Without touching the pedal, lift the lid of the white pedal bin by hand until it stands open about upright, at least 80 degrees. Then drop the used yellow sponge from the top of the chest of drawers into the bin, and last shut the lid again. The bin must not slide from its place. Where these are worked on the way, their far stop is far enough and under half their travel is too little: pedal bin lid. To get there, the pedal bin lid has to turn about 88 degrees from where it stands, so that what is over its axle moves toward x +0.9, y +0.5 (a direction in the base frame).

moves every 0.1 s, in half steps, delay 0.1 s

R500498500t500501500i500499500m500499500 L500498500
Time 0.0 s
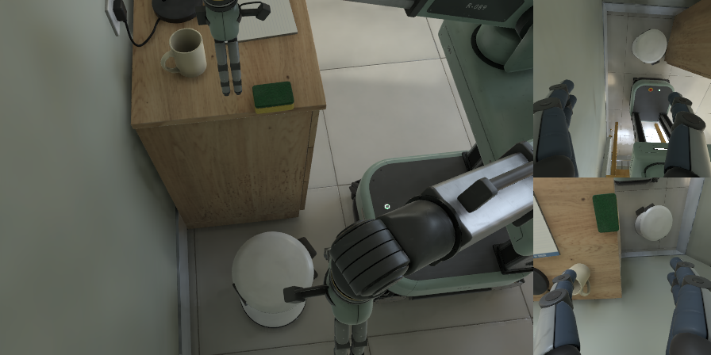C565 R479685402500600500510500400126t500425646i512574647m488574647e503632406 L523679281500600500490500600126t500575645i512426647m488426647e543628292

R508508504t500512500i500488500m500488500
R521524512
R537546522500498500500t500511499i500489499m500489499
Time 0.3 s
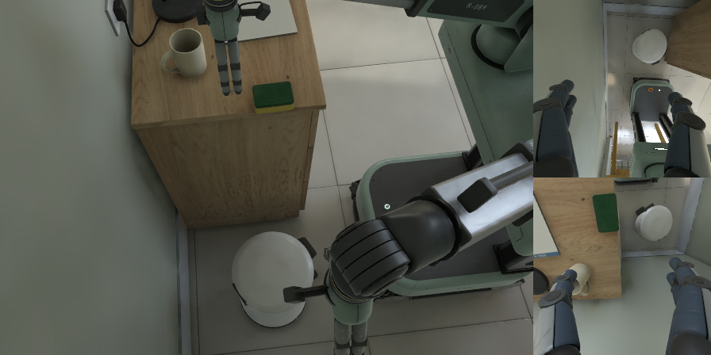C565 R479685402500600500510500400125t500428646i512570647m488570647e503632406 L523679281500600500490500600126t500575645i512426647m488426647e543628292

R550566530t500507499i500490499m500490499 L501498502
R561578535t500506500i500496500m500496500
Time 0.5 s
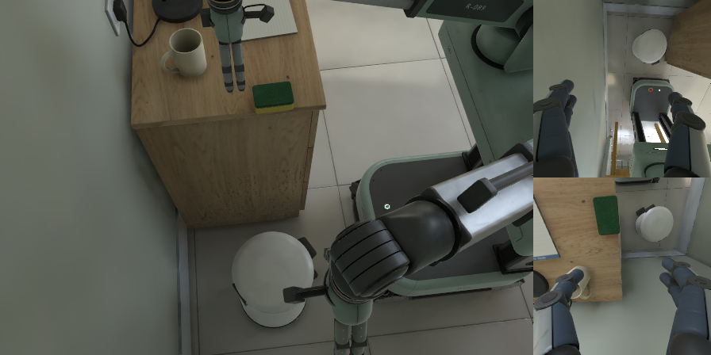C565 R482688403500600500510500400108t500437646i512561647m488561647e505635408 L523679281500600500490500600126t500575645i512426647m488426647e543628292

R566586538500498500500t500506500i500495500m500495500
R569586539t500500501
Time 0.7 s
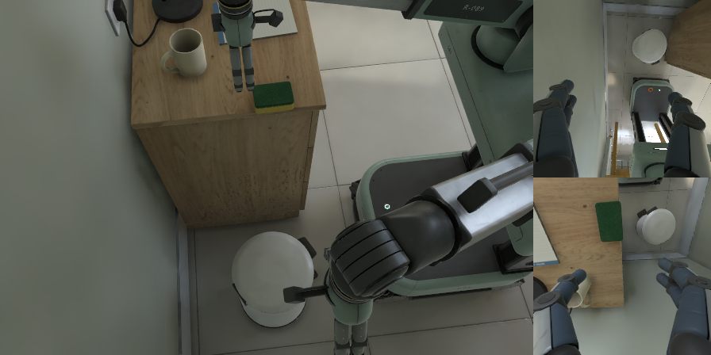C565 R486694406500600500510500401099t500441645i512557646m488557646e510641410 L523679281500600500490500600126t500575645i512426647m488426647e543628292

R565582537500498500500t500507502i500488501m500488501
R557572533500498500500t500502500i500498500m500498500
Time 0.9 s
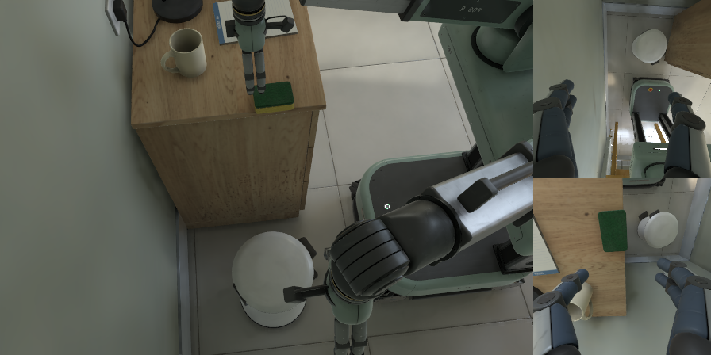C565 R492702409500600500511500401095t500443646i512555647m488555647e516647413 L523679281500600500490500600126t500575645i512426647m488426647e543628292

R548560527500498500500t500503500i500497500m500497500
R533542520t500512499i500493500m500493500
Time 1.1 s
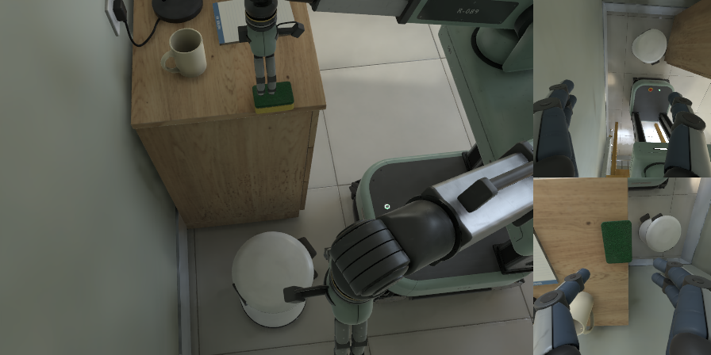C565 R497708412500600500511500401087t500446647i512550647m488550647e521653415 L523679281500600500490500600126t500575645i512426647m488426647e543628292

Rt500499499i500503500m500503500
hold
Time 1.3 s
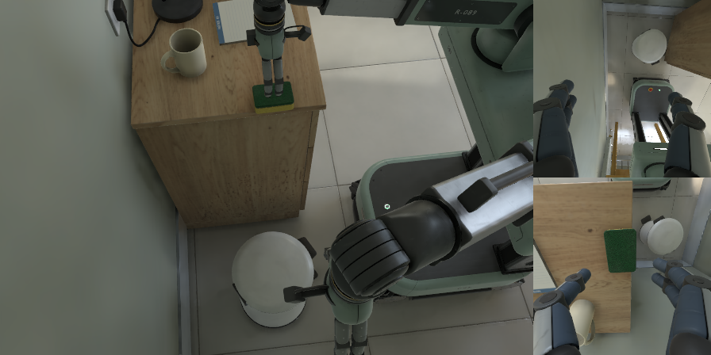C565 R500713414500600500512500401084t500448646i512549647m488549647e525657417 L523679281500600500490500600126t500575645i512426647m488426647e543628292

R501500502
hold
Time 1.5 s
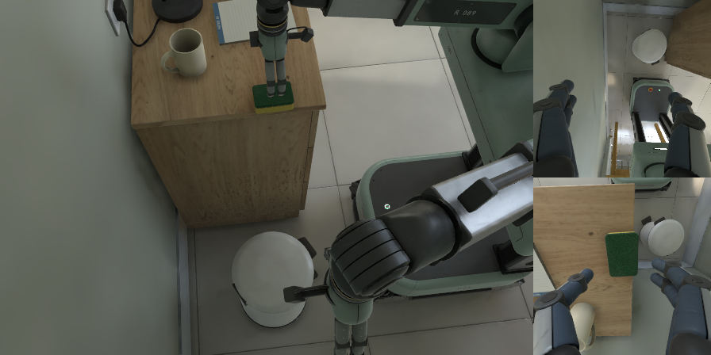C565 R501714415500600500512500401085t500448646i512551647m488551647e525657418 L523679281500600500490500600126t500575645i512426647m488426647e543628292

Rt500499500
hold
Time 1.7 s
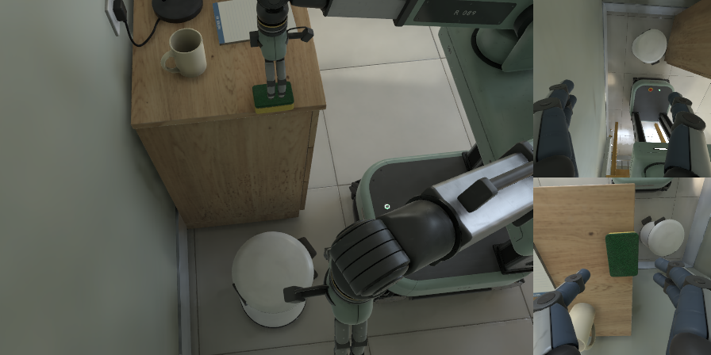C565 R501714415500600500512500401091t500445646i512553647m488553647e525658418 L523679281500600500490500600126t500575645i512426647m488426647e543628292

hold
hold
R500496500
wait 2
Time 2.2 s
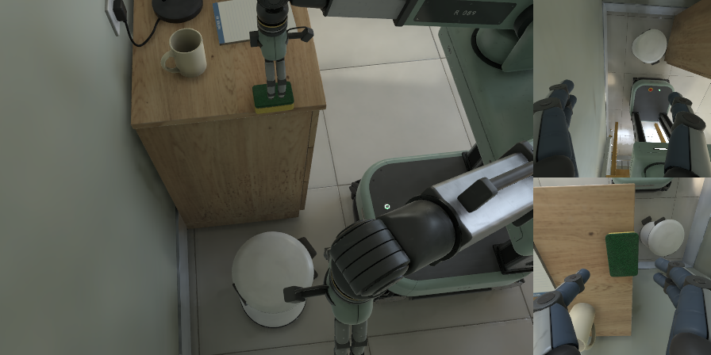C565 R501714415500600500512500401091t500445646i512553647m488553647e525657418 L523679281500600500490500600126t500575645i512426647m488426647e543628292

hold
R501502502t500502500 L498500501t500499500i500501500m500501500
R501520502t500504500i500499500m500499500 L493514508497500500500t500488500i500512500m500512500
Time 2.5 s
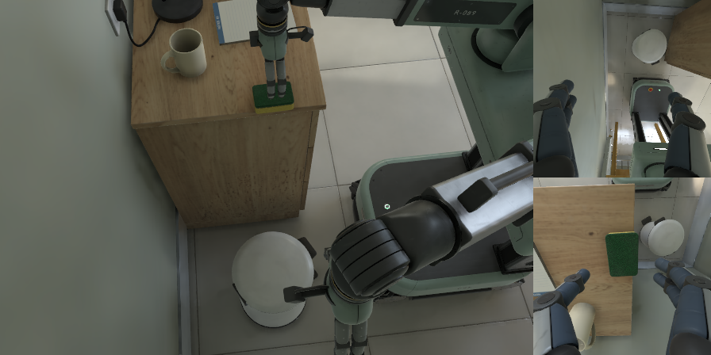C565 R501713415500600500512500401091t500445646i512553647m488553647e525657417 L523679281500600500490500600126t500575645i512426647m488426647e543628292

R501542502t500507500i500496500m500496500 L486530515496500498500i500512500m500512500
R500566500t500501500i500501500m500501500 L480554527492500496500t500489500i500511500m500511500
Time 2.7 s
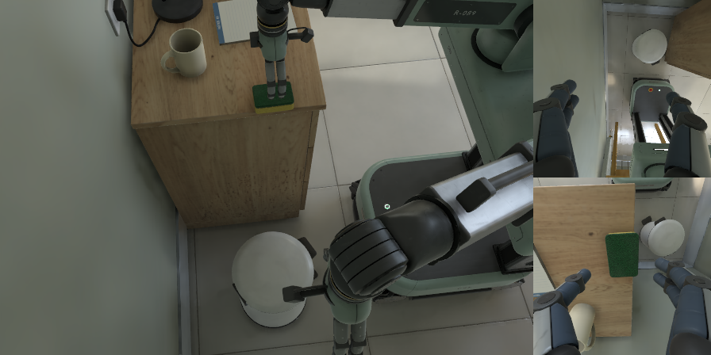C565 R501714415500600500512500401090t500447646i512553647m488553647e526658418 L523679281500600500490500600126t500572646i512429647m488429647e543628292

R502580499t500503500i500498500m500498500 L475570536489500496500t500493499i500511499m500511499
R502580499t500501500i500496500m500496500 L471584544486502495500t500494500i500511500m500511500
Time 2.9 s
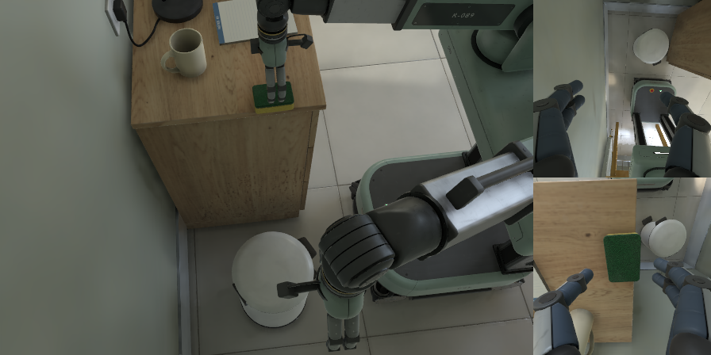C565 R501721415500600500512500401085t500450646i512552647m488552647e526662418 L521684283501600497490503600106t500562646i512439647m488439647e541631294

R502572499t500499500i500498500m500498500 L471590549485502494500t500494500i500511500m500511500
R500556500t500504500i500496500m500496500 L474594552484504495500t500494500i500512500m500512500
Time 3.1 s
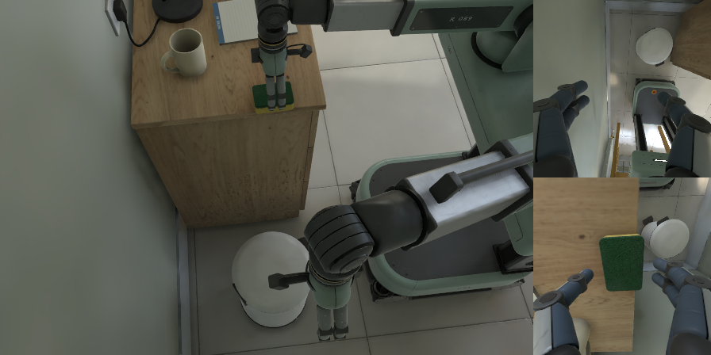C565 R501728415500600500512500401082t500451646i512550647m488550647e526668417 L518691287503600494491507599095t500559646i512446647m488446647e539637299

R500542500t500503500i500496500m500496500 L476596555484504495500t500493500i500510500m500510500
R500524500 L479594556482506496500t500492500i500505500m500505500
